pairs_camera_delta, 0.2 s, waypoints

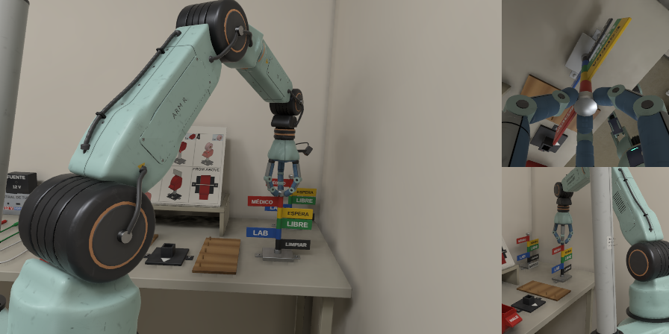R 87 69 901, -4 99 16, 0 16 -99, 18, tips 0 -17 146, 15 9 145, -15 8 146. Base. Camera 407, 4 -99 -16

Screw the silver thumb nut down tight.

position x=-1 y=-1 z=-1 rotation rx=-0.5 ry=+13.1 rz=+2.6 grip=-15 thumb thumb_x=+0 thumb_y=+9 thumb_z=-4 index index_x=-12 index_y=-6 index_z=-6 middle middle_x=+12 middle_y=-8 middle_z=-7 | base forward=+0 left=+0 turn_left=+0.0
